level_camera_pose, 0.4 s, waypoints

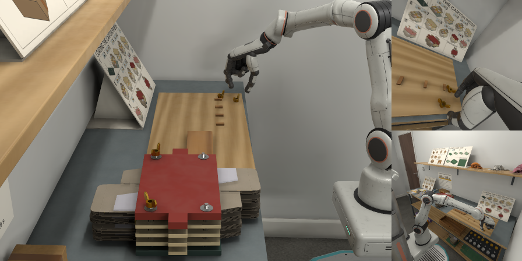R 168 697 1891, -6 100 3, -87 -7 49, 26, tips 21 34 177, 22 99 178, 9 62 105, -14 57 94, -30 56 84. Base. Camera 759, 0 42 91, 100 -1 0
R542674723494600503413493549026t500500500i500500500m500500500r500500500l500500500 B500500500

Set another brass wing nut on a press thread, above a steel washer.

R542674723494600503413493549025
